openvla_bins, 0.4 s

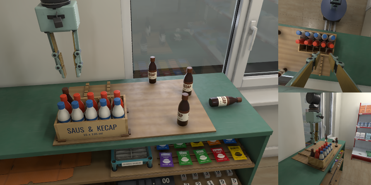R -258 -84 867, 2 83 56, -99 8 -8, 40. Base. Camera 647, -2 -84 -55

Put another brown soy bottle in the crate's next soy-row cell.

213 120 114 128 128 128 60 128 128 128
